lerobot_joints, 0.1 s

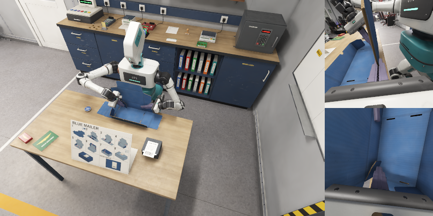R joints 97 29 -88 102 -56 92 -13, 323 -52 847, -43 15 -89, 90 -1 -44, 0. L joints 2 31 16 135 -72 97 -40, 290 124 864, 0 -92 -40, -100 -1 1, 3. Torso joints 194. Base. Camera 1188 551 1952, -64 -18 -75, -30 95 3
{"right_j1.pos": 97.4, "right_j2.pos": 28.7, "right_j3.pos": -88.3, "right_j4.pos": 101.9, "right_j5.pos": -55.5, "right_j6.pos": 92.1, "right_j7.pos": -12.6, "right_grip.pos": 0, "left_j1.pos": 2.4, "left_j2.pos": 31.4, "left_j3.pos": 16.4, "left_j4.pos": 134.6, "left_j5.pos": -72.2, "left_j6.pos": 96.6, "left_j7.pos": -40.3, "left_grip.pos": 2, "t1.pos": 193.6, "forward.pos": 0.0, "left.pos": 0.0, "turn_left.pos": 0.0}

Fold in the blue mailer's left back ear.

{"right_j1.pos": 99.0, "right_j2.pos": 27.9, "right_j3.pos": -86.5, "right_j4.pos": 101.7, "right_j5.pos": -54.3, "right_j6.pos": 92.3, "right_j7.pos": -11.3, "right_grip.pos": 0, "left_j1.pos": 2.6, "left_j2.pos": 31.5, "left_j3.pos": 16.2, "left_j4.pos": 134.5, "left_j5.pos": -72.2, "left_j6.pos": 96.6, "left_j7.pos": -40.1, "left_grip.pos": 0, "t1.pos": 193.7, "forward.pos": 0.2, "left.pos": 0.0, "turn_left.pos": 0.0}
